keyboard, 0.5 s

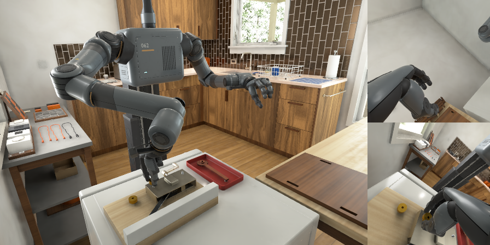R -115 391 593, 2 100 -1, -50 2 87, 18, tips 16 29 124, 25 62 124, 6 64 125, -14 43 56. L 311 227 874, 16 65 -75, -13 76 64, 48, tips 17 -15 124, 26 -79 125, 6 -79 125, -13 -40 66. Camera 482, -1 33 94, 100 4 0

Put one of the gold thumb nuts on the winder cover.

R> f7 x15 thumb 0 4 -1 index 0 -1 0
